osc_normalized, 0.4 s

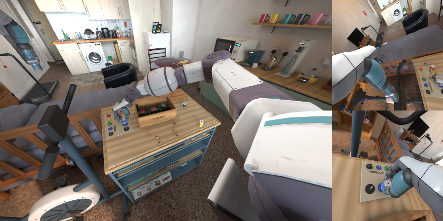R 785 -269 70, 0 0 -100, 79 61 0, 18, tips 21 38 153, 34 77 154, 9 76 154. L 831 -41 491, 0 0 -100, -100 0 0, 119, tips 22 14 152, 30 -130 154, 6 -130 154. Camera 179 -62 621, 52 -56 -64, -73 -68 0

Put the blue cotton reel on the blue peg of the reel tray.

[-0.001, 0.001, -0.060, 0.000, 0.000, 0.000, 0.94, 0.000, 0.000, 0.000, 0.000, 0.000, 0.000, 0.000, 0.000, 0.000, 0.000, 0.000, 0.000, 0.000, 0.000, 0.000, -1.00, 0.000, 0.000, 0.000, 0.000, 0.000, 0.000, 0.000, 0.000, 0.000]
